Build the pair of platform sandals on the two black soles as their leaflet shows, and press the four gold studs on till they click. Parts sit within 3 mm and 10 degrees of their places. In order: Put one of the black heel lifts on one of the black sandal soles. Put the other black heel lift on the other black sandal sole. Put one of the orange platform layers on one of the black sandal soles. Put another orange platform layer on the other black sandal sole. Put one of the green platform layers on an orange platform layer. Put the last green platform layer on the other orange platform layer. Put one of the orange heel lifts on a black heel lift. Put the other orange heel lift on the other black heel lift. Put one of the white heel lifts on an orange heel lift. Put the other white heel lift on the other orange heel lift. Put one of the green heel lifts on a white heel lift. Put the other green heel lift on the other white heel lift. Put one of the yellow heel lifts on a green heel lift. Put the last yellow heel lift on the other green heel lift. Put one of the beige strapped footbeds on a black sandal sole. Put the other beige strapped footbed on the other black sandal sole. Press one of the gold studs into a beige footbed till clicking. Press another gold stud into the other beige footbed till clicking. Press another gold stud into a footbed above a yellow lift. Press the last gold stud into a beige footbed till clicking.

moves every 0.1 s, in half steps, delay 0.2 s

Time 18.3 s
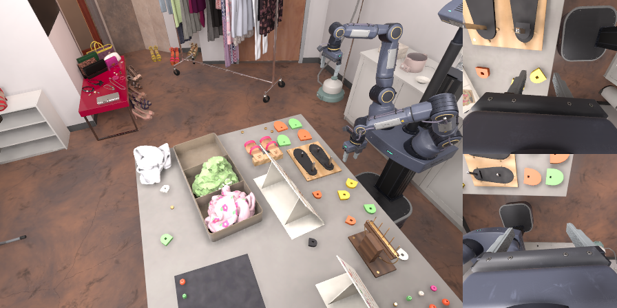C545 R632700611500600500460500592110e709654620 L645772500500600500596500529055e704670473

L598480419
L596480419
L595480422
L593482422
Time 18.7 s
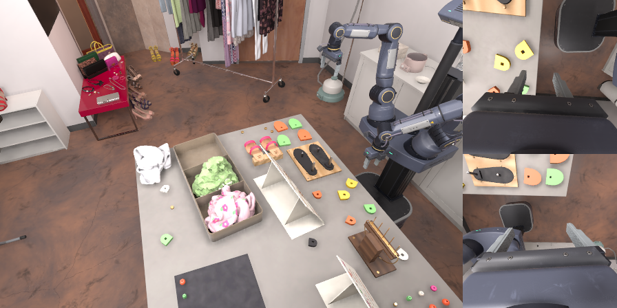C545 R632700611500600500460500592110e709654620 L667767481500600500596500529055e725662465

L586482428
L571486443
L551490459
L530494475
